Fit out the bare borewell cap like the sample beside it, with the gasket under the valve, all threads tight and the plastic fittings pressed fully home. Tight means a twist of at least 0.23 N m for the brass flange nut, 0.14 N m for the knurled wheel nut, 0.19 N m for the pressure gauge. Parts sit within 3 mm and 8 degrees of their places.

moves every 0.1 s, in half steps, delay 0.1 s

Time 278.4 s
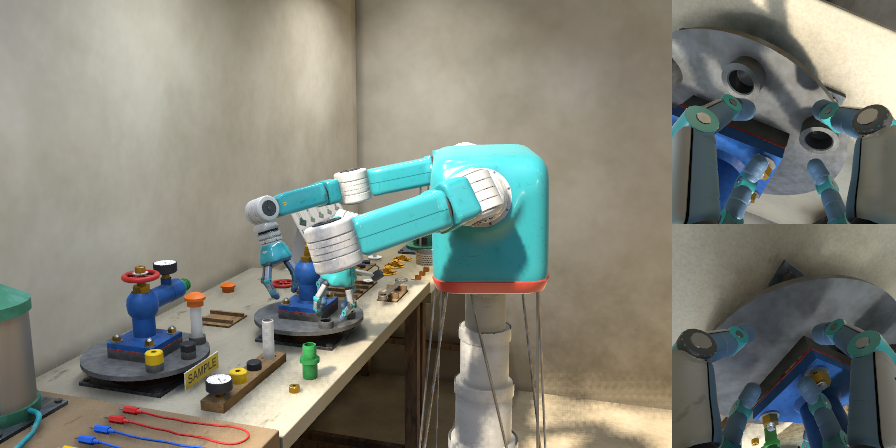C511 R467627703526595484582470451050t500461623i538500624m500524620r461500623e511567751 L495628663480595523566531431051t500539623i539500623m500474620r461500623e498571580

R481504523m500517503 L498504457m500484504
R466498496m500506501 L519500479
R463496483m500501500 L531496490m500498500
R469496485m500498500 L527496493m500501499
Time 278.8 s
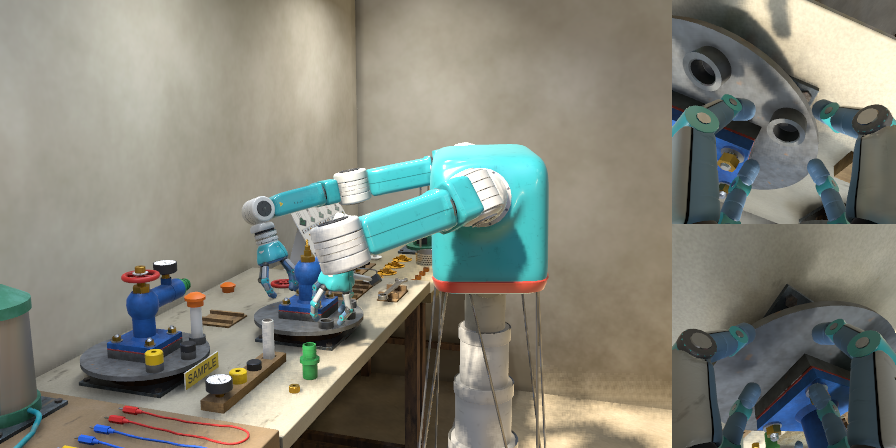C511 R462628706527595484582469451067t500461623i538500624m500541624r461500623e511568751 L495629656479595522567530432066t500539623i539500623m500459624r461500623e501570573

R483498490 L513498495
Lm500502500
hold
L502496500
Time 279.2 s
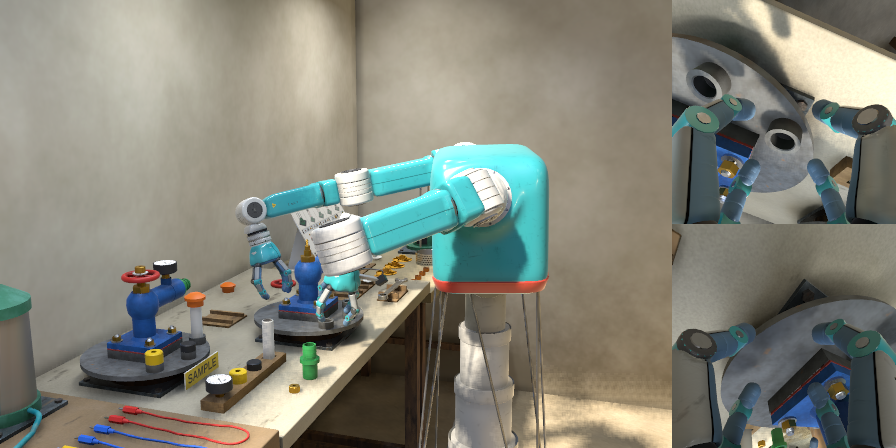C511 R459628704527595484582469452065t500461623i538500624m500539624r461500623e512566738 L498629656479595522567530432064t500539623i539500623m500461623r461500623e502570572

hold
L502496501
R512498491 L505496521
R525498475 L506496550
R539498482500502502500 L489498548
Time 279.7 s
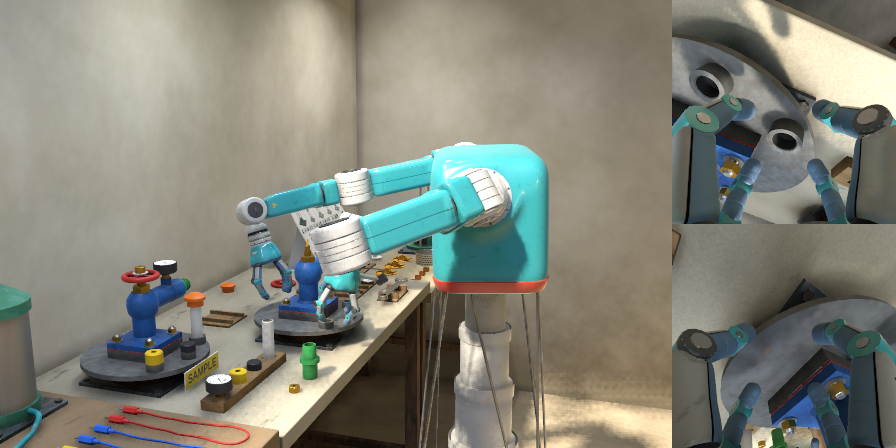C511 R459628703527595485582469451065t500461623i538500624m500539624r461500623e511566739 L498629657479595522567530432064t500539623i539500623m500462623r461500623e501570574

R550496502 L464498521
R540498527m500501500 L462498487
R519502551m500512502 L470500456m500489502
R484504533500496498500m500518503 L502504458m500483504
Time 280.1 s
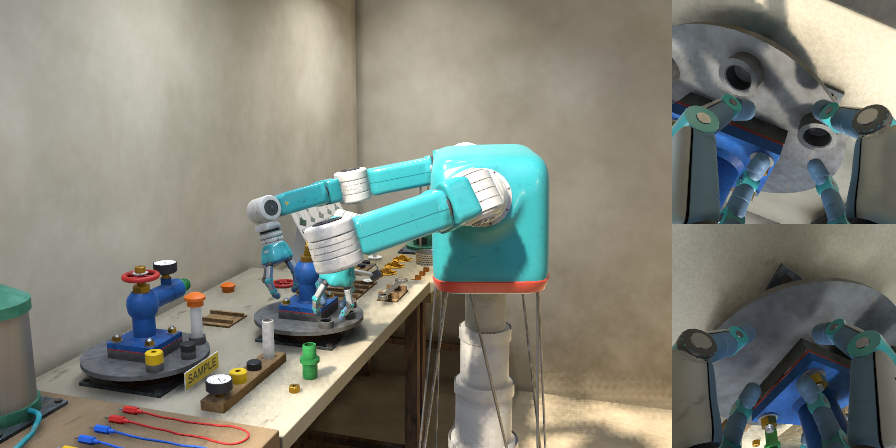C511 R467627704525596484581470450051t500461623i538500624m500525620r461500623e511568754 L494628662480595523566531431051t500539623i539500623m500475620r461500623e499570579

R456500505m500508501 L538502478
R469496475m500502500 L542498510500500500500m500498500
R498496457m500499500 L522496540
R523498467m500498500 L487496540
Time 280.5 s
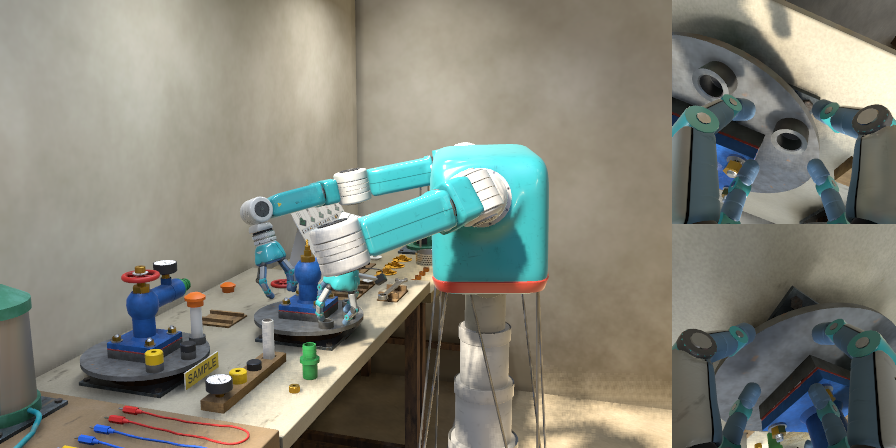C511 R461628705527595484582469451066t500461623i538500624m500541623r461500623e511567747 L498629658479595522567530432066t500539623i539500623m500459624r461500623e501571575

R542498494 L459498518m500502500
R539498523 L461496485
R518502545m500512503 L470500454m500490502
R483506531m500517504 L499504457m500484503
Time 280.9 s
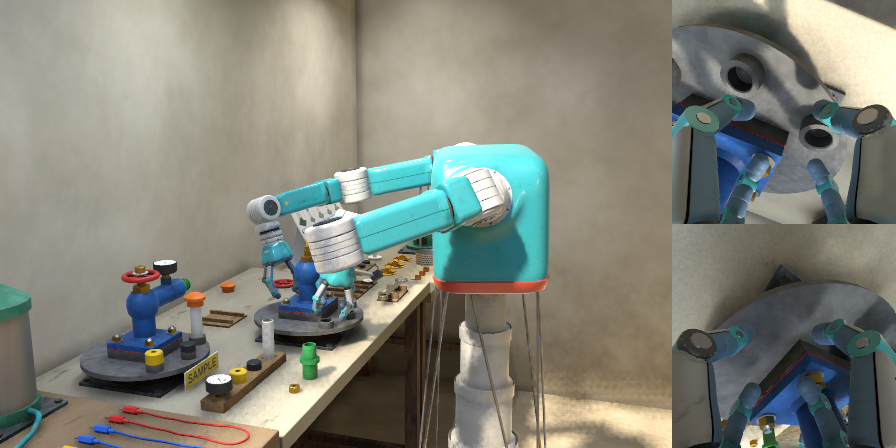C511 R467627704526595484582470451052t500461623i538500624m500526620r461500623e511567754 L495628663480595523566531431052t500539623i539500623m500474620r461500623e499571579

R456500507m500509501 L538502480
R469496477m500502500 L542496512m500498500
R497496455m500498499 L520496538m500501500
R523498467 L487498538m500502500
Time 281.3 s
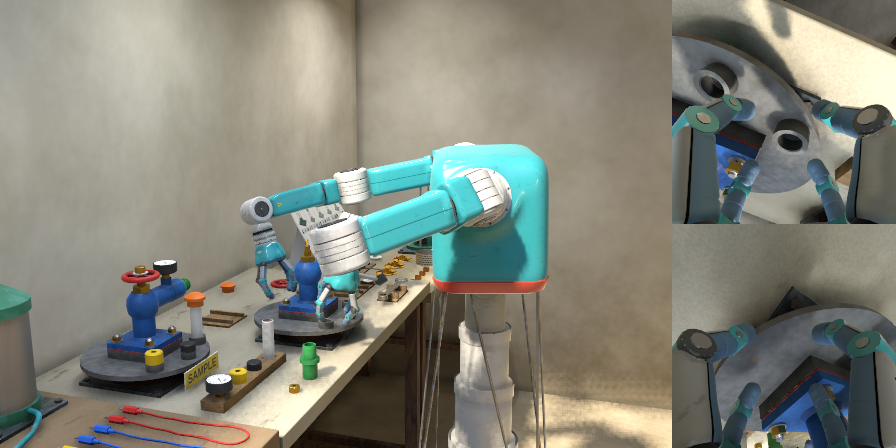C511 R461628705527595484582469451067t500461623i538500624m500541624r461500623e511567747 L498629658479595522567531432066t500539623i539500623m500459623r461500623e501571575

R542498496 L461498518
R537498526 L462496487
R518502547m500511503 L470500456m500491502
R484504533m500516504 L499504455m500485504
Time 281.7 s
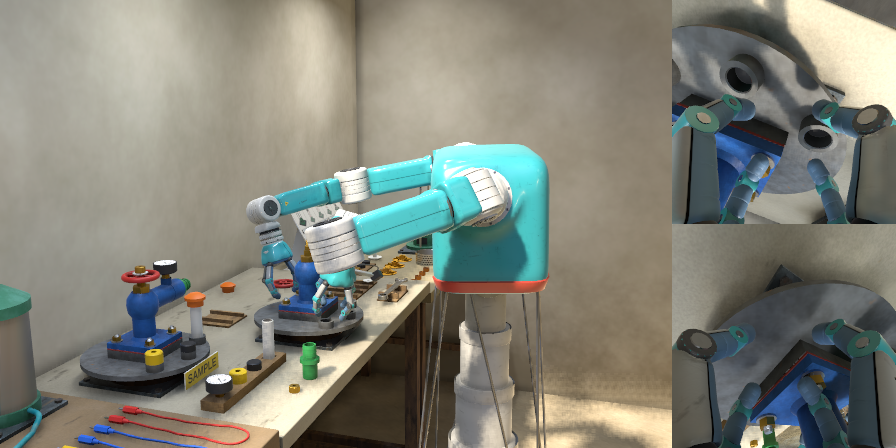C511 R467627704526595484582470451052t500461623i538500624m500527620r461500623e511567754 L495628663480595523566531431052t500539623i539500623m500473620r461500623e499571579

R456500507m500509502 L536500479m500489502
R469496475m500502500 L540496513m500497500
R499496455m500499500 L520496540m500501499
R525498467m500498499 L487498540
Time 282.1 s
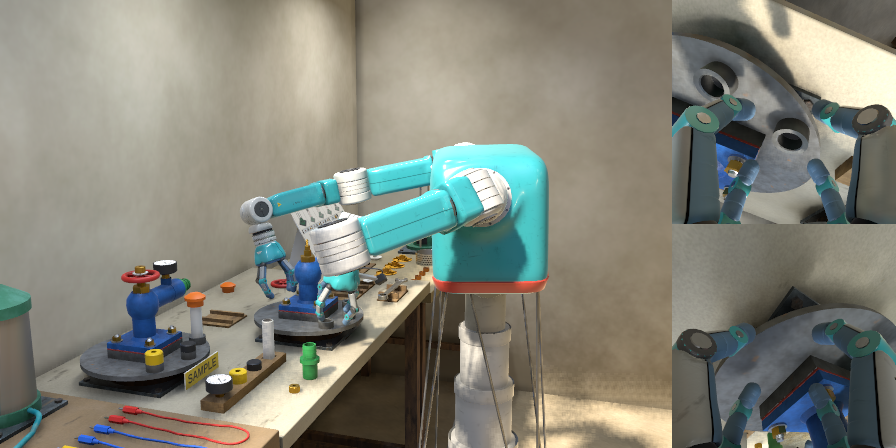C511 R461628705527595484582469451067t500461623i538500624m500541624r461500623e511567747 L498629658479595522567531432066t500539623i539500623m500459624r461500623e501571575

R542498496 L461498518m500502500
R537498526 L461496485
R518502547m500511503 L470500454m500491502
R484504533m500516504 L499504455m500484504
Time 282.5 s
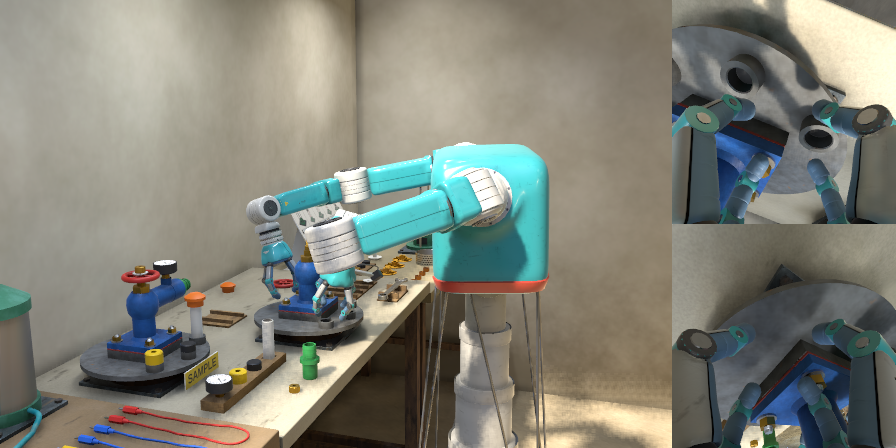C511 R467627704526595484582470451052t500461623i538500624m500526620r461500623e511567754 L495628663480595523566531431052t500539623i539500623m500473620r461500623e499571579

R456500507 L536502479m500490502
R469496477m500502500 L542496512m500498500
R499496457 L522496540
R523498467m500498500 L487496540
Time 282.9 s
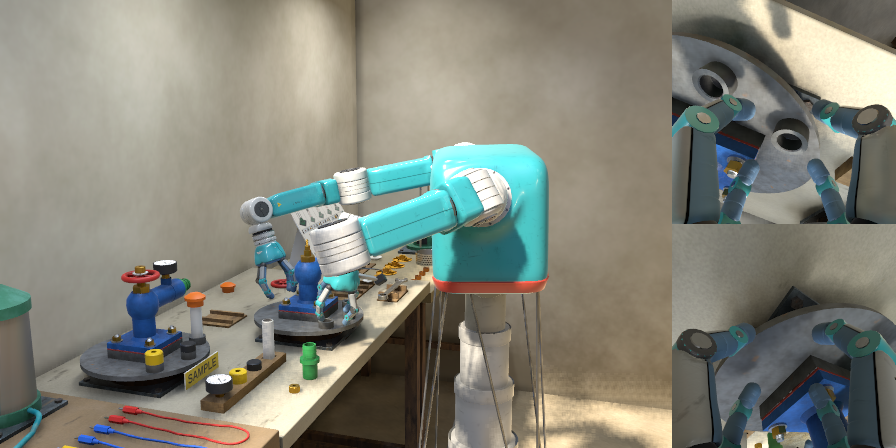C511 R461628705527595484582469451067t500461623i538500624m500541624r461500623e511567747 L498629658479595522567531432066t500539623i539500623m500459624r461500623e501571575

R542498496m500498500 L459498518m500501500
R539498525 L461498485
R518502547m500511502 L470500454m500491502
R483504531m500516503 L499504457m500484504
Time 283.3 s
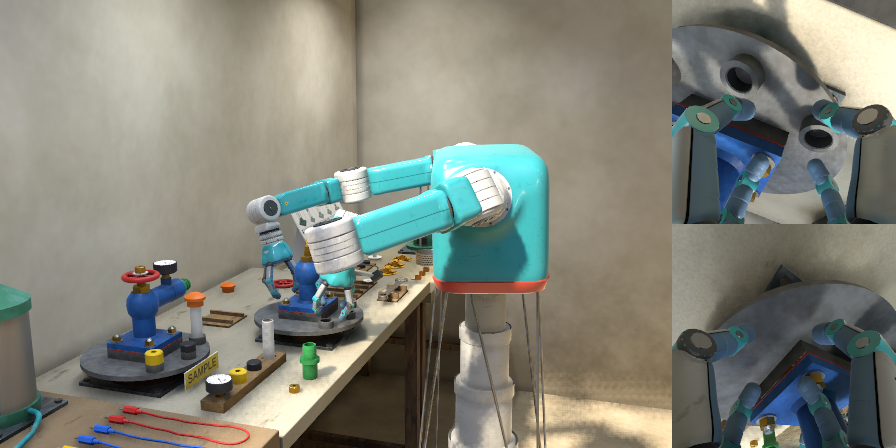C511 R467627704526595484582470451052t500461623i538500624m500526620r461500623e511567754 L495628663480595523566531431052t500539623i539500623m500473620r461500623e499571579

R456500507m500508501 L536502481m500490502
R469496477m500502500 L542496512m500498500
R498496457m500499500 L522496538
R525498467 L487496538
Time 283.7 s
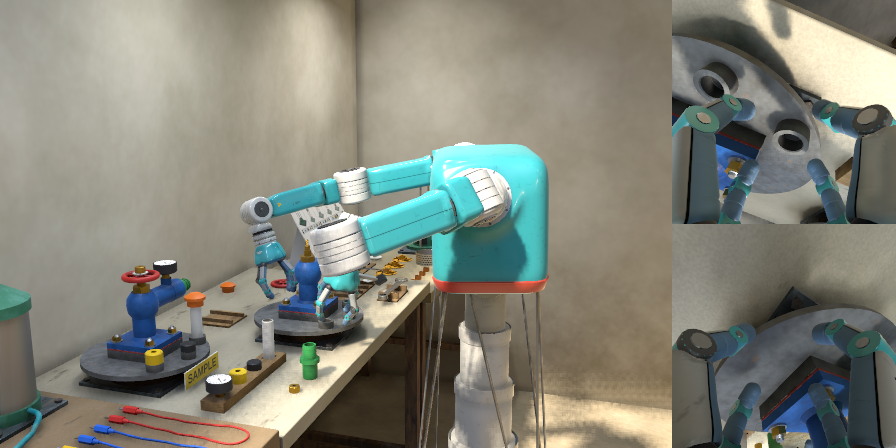C511 R461628705527595484582469451066t500461623i538500624m500540623r461500623e511567747 L498629658479595522567531432066t500539623i539500623m500459624r461500623e501571575

R544498495 L459498518m500501500
R537498526 L462498487
R518502545m500512503 L470500454m500490502
R483504531m500516503 L499504455m500484504
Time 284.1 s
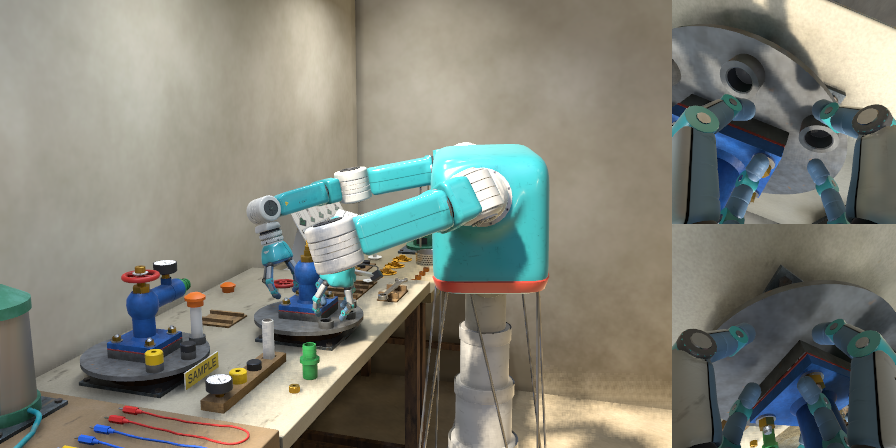C511 R467627704526595484582470451052t500461623i538500624m500526620r461500623e511567754 L495628663480595523566531431052t500539623i539500623m500474620r461500623e499571579

R456500507m500509501 L536502479
R469496477m500502500 L540496513m500498500
R497496455m500499500 L522496540
R523498467 L489496540m500502499
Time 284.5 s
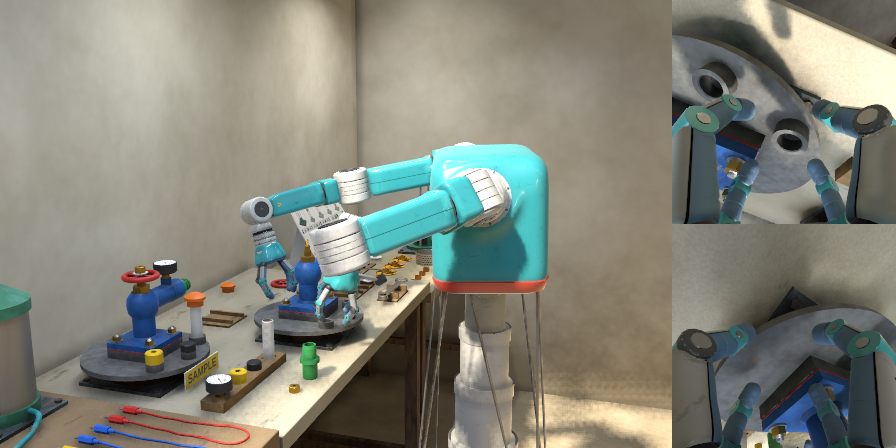C511 R461628705527595484582469451067t500461623i538500624m500541624r461500623e511567747 L498629658479595522567531432066t500539623i539500623m500459624r461500623e501571575

R542498496 L461498518
R539498525m500502500 L461498485
R518502547m500511502e506512556 L470500454m500491502
R484506533m500516503 L497502455m500485504
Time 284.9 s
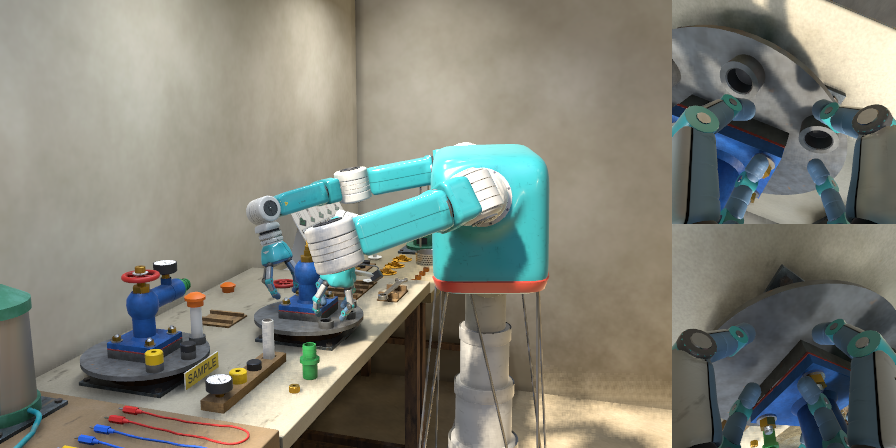C511 R467627704526595484582470451052t500461623i538500624m500526620r461500623e511567754 L495628663480595523566531431052t500539623i539500623m500473620r461500623e499571579

R456500507m500509501 L536500481
R469494477m500502500 L542498512m500498500
R499496455m500499500 L522498538m500501500
R525498467m500498500 L487496538m500502500
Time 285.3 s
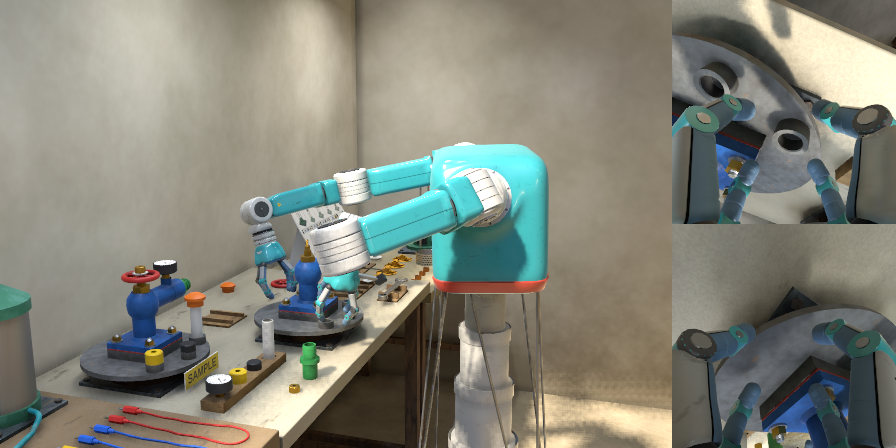C511 R461628706527595484582469451066t500461623i538500624m500541623r461500623e511567747 L498629658479595522567531432066t500539623i539500623m500459623r461500623e501571575

R542498496 L462496520
R537498526 L462498487
R518502545m500512503 L470500456m500490502
R484506533m500516503 L499504455m500484503
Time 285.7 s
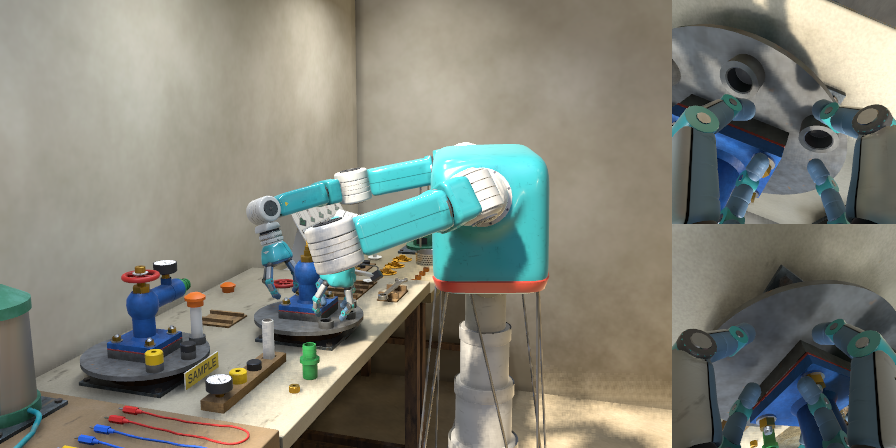C511 R467627704526595484582470451052t500461623i538500624m500526620r461500623e511568754 L495628663480595523566531431051t500539623i539500623m500474620r461500623e499571579

R456500507m500509501 L536502479
R469496477m500502500 L540496513m500498500
R499496455m500499500 L522496540m500501500
R523498467 L489498540
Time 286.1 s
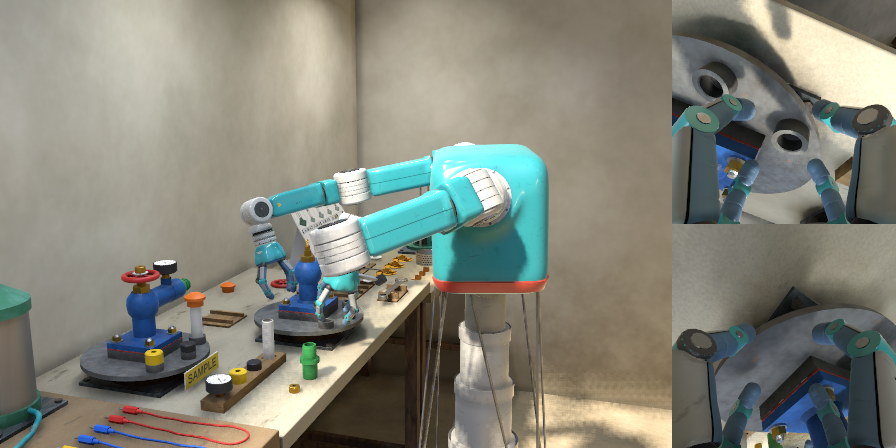C511 R461628705527595484582469451066t500461623i538500624m500541623r461500623e511567747 L498629658479595522567531432066t500539623i539500623m500459623r461500623e501571575

R542498496 L459498518
R537498526 L461496485
R518502547m500511502 L470500454m500491502
R489504532m500516503 L488504453m500485503
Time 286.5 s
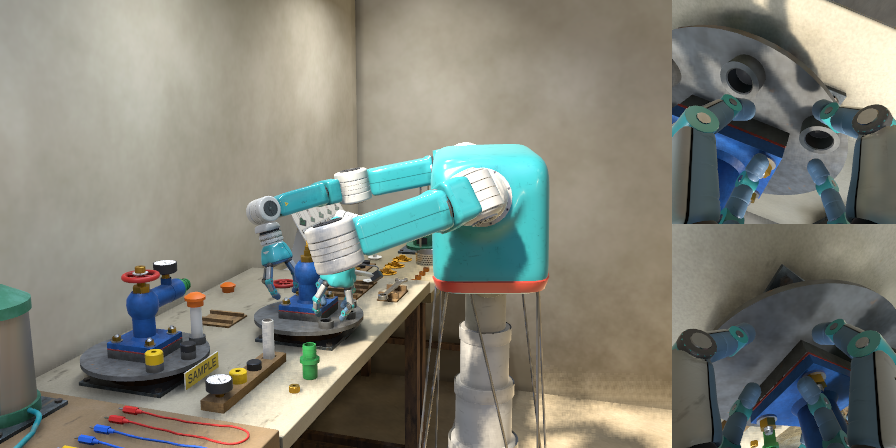C511 R467628704526595484582470451052t500461623i538500624m500526620r461500623e511568754 L495628663480595523566531431052t500539623i539500623m500473620r461500623e499571579

R468500504 L514502474m500490502
R463496485m500502500 L530496488m500498500
R467496482m500499500 L531496490m500501500
R479496489m500498500 L517498494
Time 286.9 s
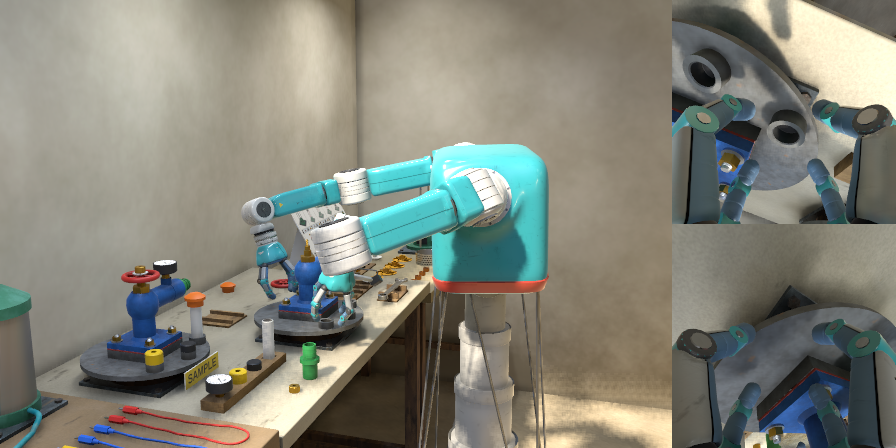C511 R462629706527595484582469451067t500461623i538500624m500541623r461500623e511567748 L496629656479595522566531432066t500539623i539500623m500459624r461500623e502570573

hold
hold
Rm500499500
hold
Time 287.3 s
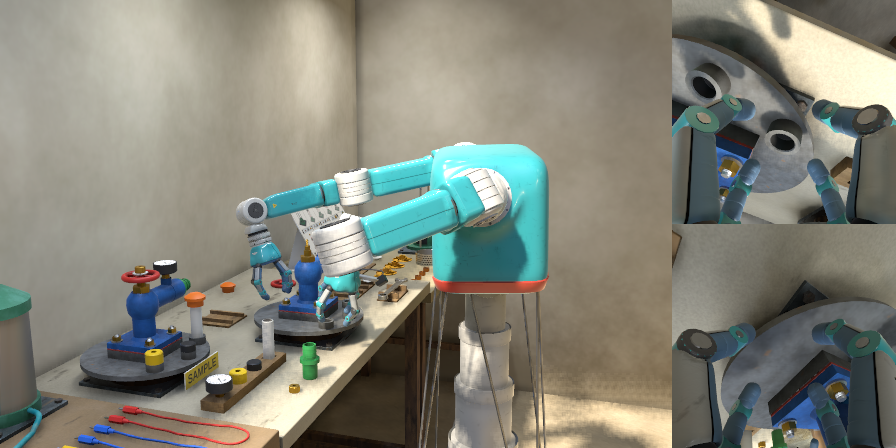C511 R459628705526595484582469451065t500461623i538500624m500539623r461500623e511566739 L498629656479595522567530432065t500539623i539500623m500461623r461500623e502570572

hold
R515498486 L505496530
R528498472 L505496554
R544498485 L484498543
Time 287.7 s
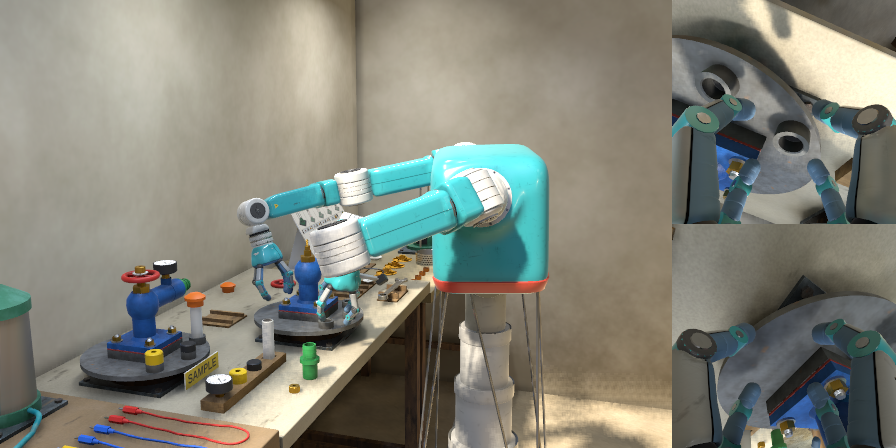C511 R461629702526595485582470451065t500461623i538500624m500539623r461500623e511567741 L498629659479595522567530432064t500539623i539500623m500461623r461500623e501571575

R549496506 L462498512
R533498533 L463498476
R507504544m500514503 L475500451m500489502
R473504523m500516503 L511504462m500485503
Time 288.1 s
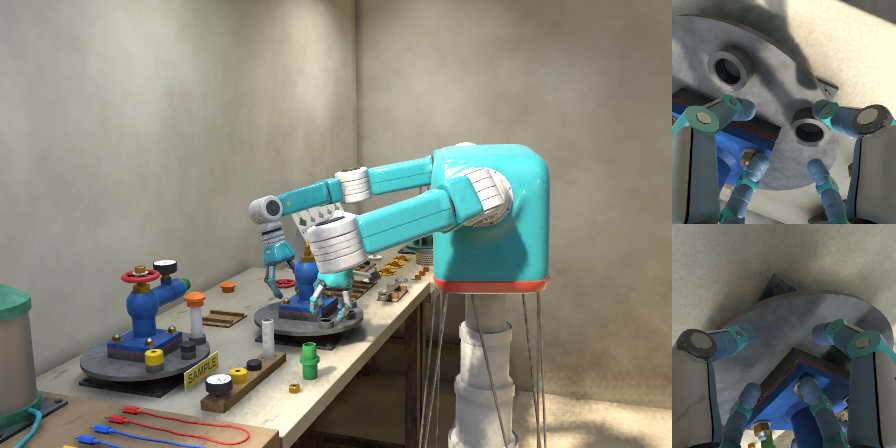C511 R467628706526595485582470451057t500461623i538500624m500531622r461500623e511568755 L493628660479595523566531432056t500539623i539500623m500469621r461500623e499571578

R456498497500500500500m500506501 L543500489m500493501
R478494468m500501500 L538496521m500499500
R505496455 L513496542
R529498474m500498500 L478498534m500502500
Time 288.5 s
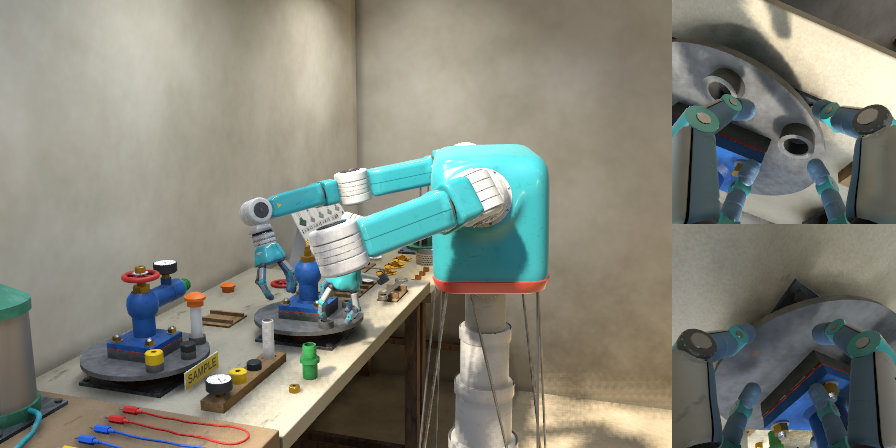C511 R462628703527595484582469451066t500461623i538500624m500541624r461500623e511567746 L499629660479595523567531432066t500539623i539500623m500460623r461500623e500572576

R544498503 L459498510
R533498533 L463498474
R510504549m500514503 L475500451m500489502
R476504527m500517503 L511504462m500485503
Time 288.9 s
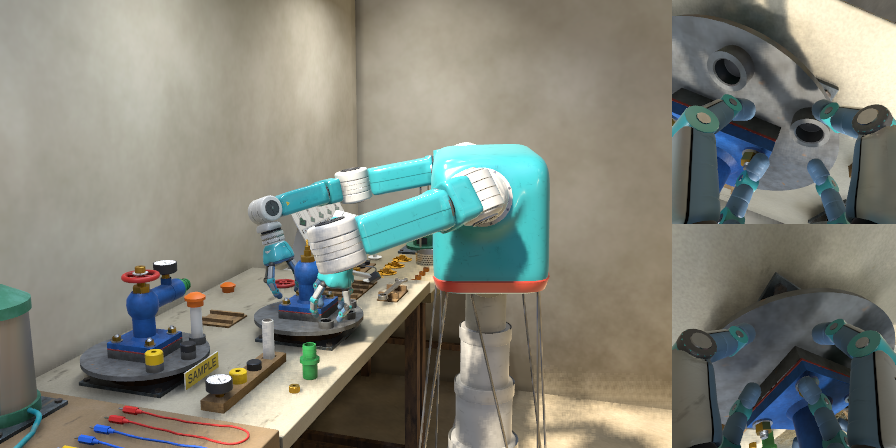C511 R467628706526595485581470451057t500461623i538500624m500531622r461500623e511567754 L493629660479595523566531431056t500539623i539500623m500469622r461500623e499571578

R456498499m500506500 L543500489m500493501
R478496468m500501500 L536496520m500499500
R505496455m500498500 L512496540
R529498476m500498500 L480498534
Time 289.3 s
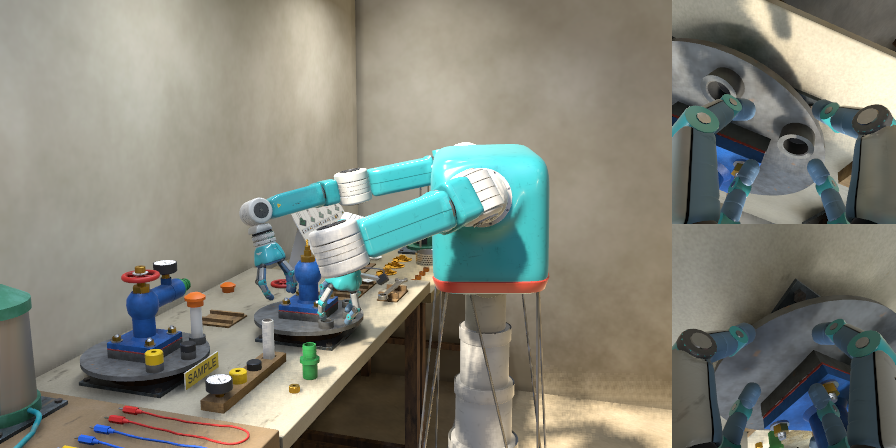C511 R462629703527595484582469451066t500461623i538500624m500541623r461500623e511567746 L499629660479595523567531432065t500539623i539500623m500460623r461500623e500572576

R544498503 L459498510m500501500
R534500535 L463498476
R512504557m500513502 L476500452m500489503
R495504553m500518503 L507502469m500485503
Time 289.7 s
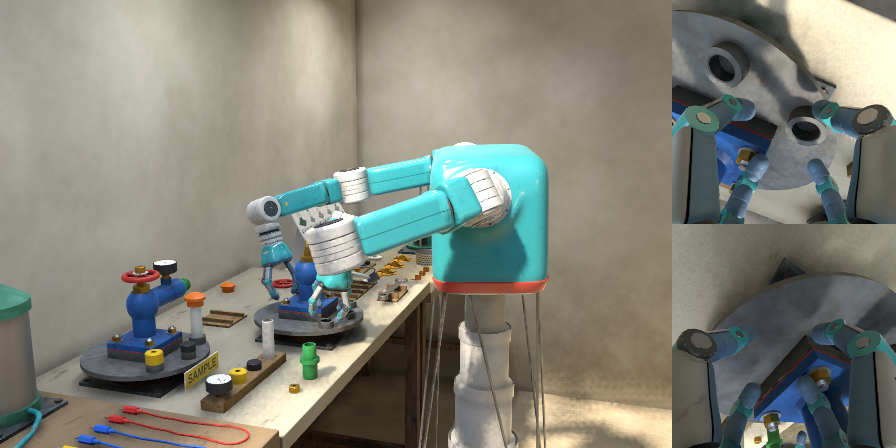C511 R465628701524595482581470449053t500461623i538500624m500527621r461500623e511567753 L492629659479595523566531432058t500539623i539500623m500468622r461500623e499571578

R483502531m500517502 L531494492m500495501
R464496486m500506501 L532496496m500499500
R463500476m500499500 L525500500m500502500
R483498490m500496500 L517498529
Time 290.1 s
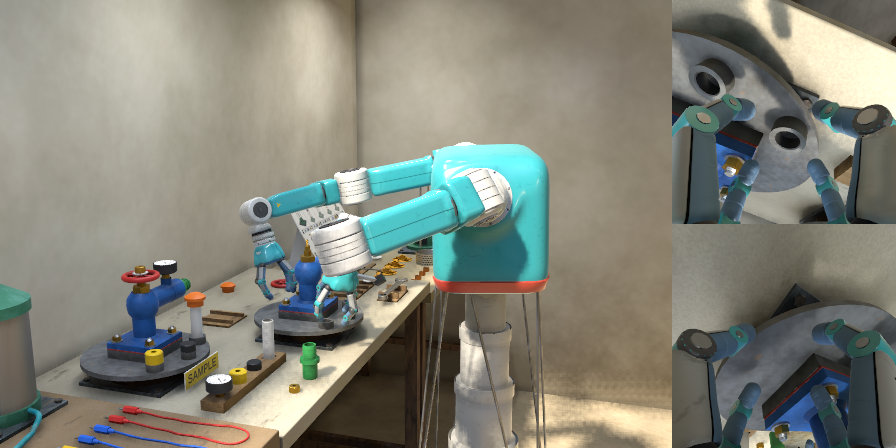C511 R460629705527595484581469451069t500461623i538500623m500543624r461500623e511567746 L497629656479595522567531432066t500539623i539500623m500460623r461500623e502571573

L503496547
L475496531
L457498502
L463498468
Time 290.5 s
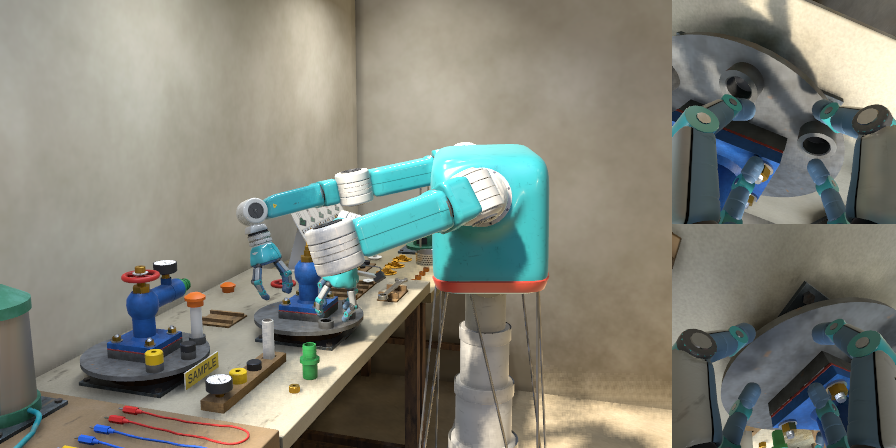C511 R459628705526595484582469451065t500461623i538500623m500540624r461500623e512566739 L496629664480595523566530431056t500539623i539500623m500469622r461500623e499572580

L482502451m500488502
L519504468m500486502
L545498497m500495500
L533494527m500499500
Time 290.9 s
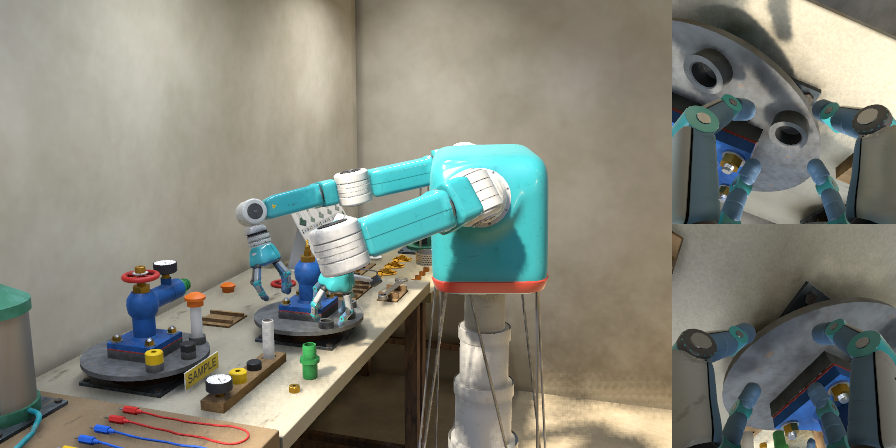C511 R458629704526595485582469451065t500461623i538500623m500540624r461500623e512566739 L496629657479595523567531432065t500539623i539500623m500460623r461500623e501571574

L504496542
L472498530m500502500
L459498502
L465498468m500496501
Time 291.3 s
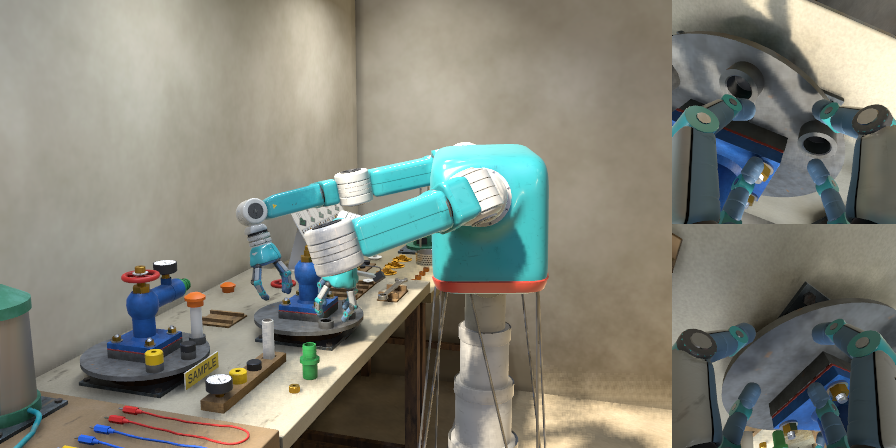C511 R459629705526595484582470451065t500461623i538500623m500540624r461500623e511566739 L496629664480595523566530431057t500539623i539500623m500468621r461500623e498572580

L479502450m500489503
L518504467m500486503
L545498497m500495501
L534494529m500499500
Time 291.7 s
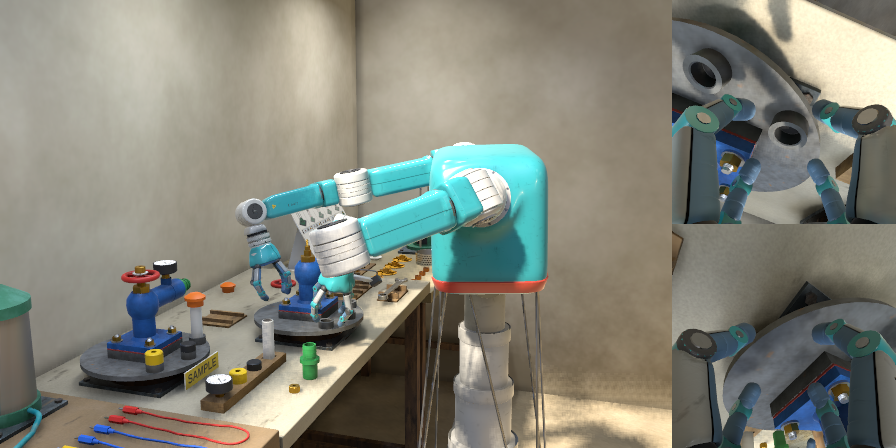C511 R458629705526595485582469451065t500461623i538500623m500540624r461500623e511566739 L496630657479595523567531432065t500539623i539500623m500460624r461500623e501571574

L504496542m500502499
L472498530
L459498502
L465498468m500495501
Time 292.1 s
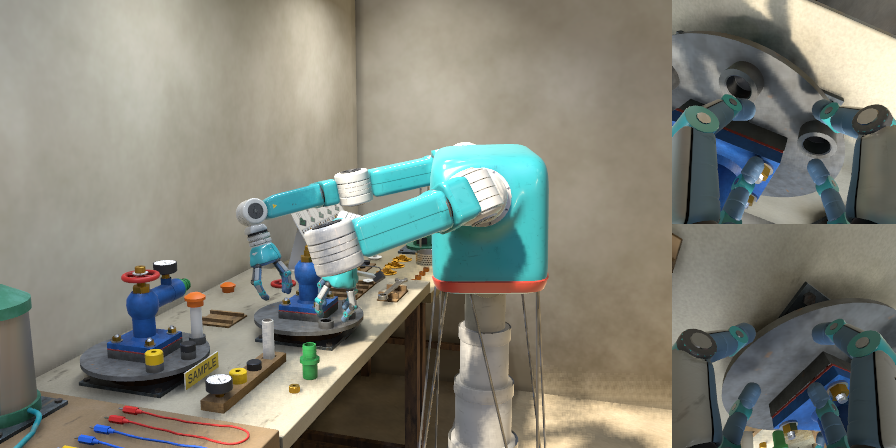C511 R459629705526595484582470451065t500461623i538500623m500540624r461500623e511566739 L496629664480595523566530431057t500539623i539500623m500468621r461500623e498572580

L481500449m500489503
L519504468m500486503
L545498497m500496501
L534496529
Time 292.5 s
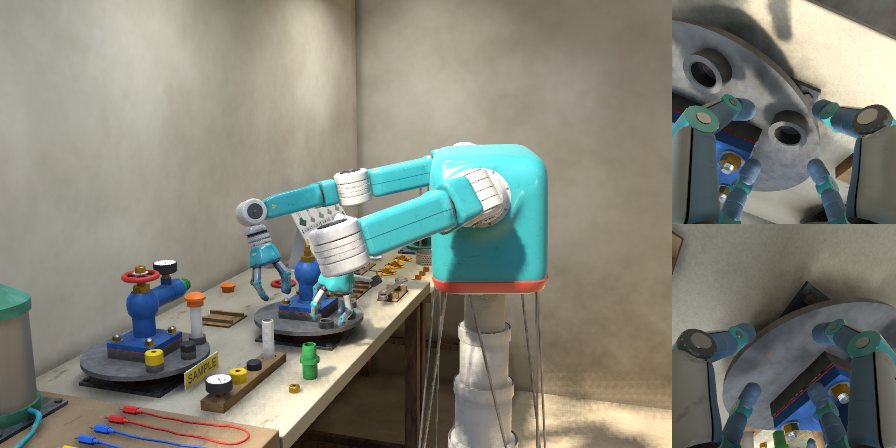C511 R458629705526595485582469451065t500461623i538500623m500540624r461500623e511566739 L496630657479595523567531432065t500539623i539500623m500460623r461500623e501571574

L504498542m500502500
L472498530
L459496502
L465498468
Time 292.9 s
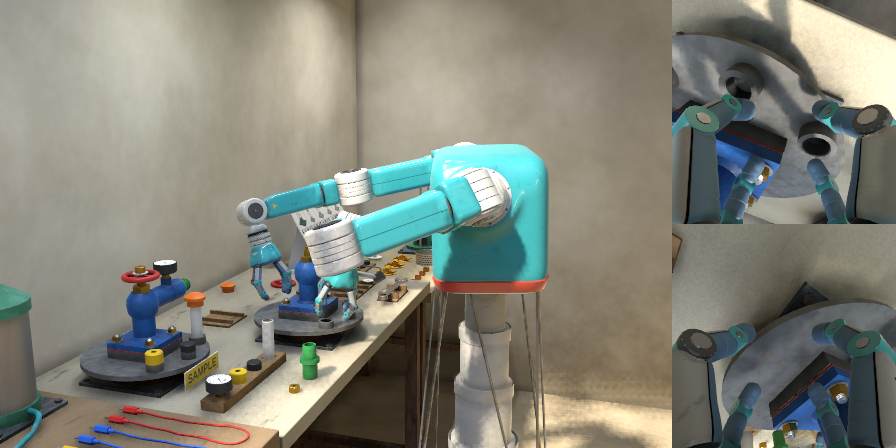C511 R459629705526595484582470451065t500461623i538500623m500540624r461500623e511566739 L496629664480595523566530431056t500539623i539500623m500469622r461500623e499572580

L477500450m500489502
L514502464m500486502
L544498495m500495500
L536496528m500499500
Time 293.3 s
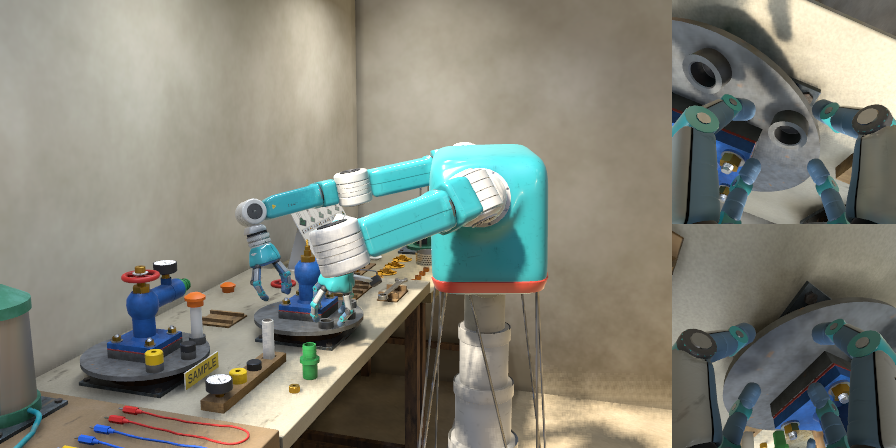C511 R458629705526595485582469451065t500461623i538500623m500540624r461500623e511566739 L496630657479595523567531432065t500539623i539500623m500460623r461500623e501571574

L504496542m500502500
L470498530
L458498504
L466498469m500495501
